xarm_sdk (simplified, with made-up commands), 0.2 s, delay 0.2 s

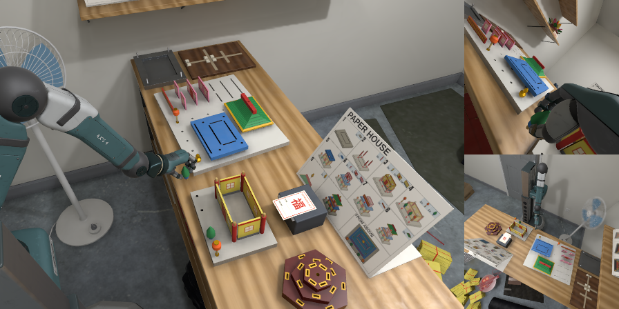R 227 -515 82, 7 -24 -97, 27 -93 25, 21, tips 15 29 125, 24 64 125, 6 65 125. Base. Camera -499 -314 928, 62 -32 -72, -45 -89 1
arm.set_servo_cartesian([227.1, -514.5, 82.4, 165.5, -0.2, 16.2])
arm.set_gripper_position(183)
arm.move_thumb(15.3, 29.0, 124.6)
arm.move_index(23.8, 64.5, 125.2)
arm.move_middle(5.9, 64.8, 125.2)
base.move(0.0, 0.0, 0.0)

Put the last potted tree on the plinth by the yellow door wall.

arm.set_servo_cartesian([123.4, -515.5, 79.6, 165.4, 0.4, 5.5])
arm.set_gripper_position(51)
arm.move_thumb(15.3, 37.5, 122.6)
arm.move_index(23.7, 61.4, 124.5)
arm.move_middle(5.9, 60.9, 124.5)
base.move(0.1, 0.0, 0.0)
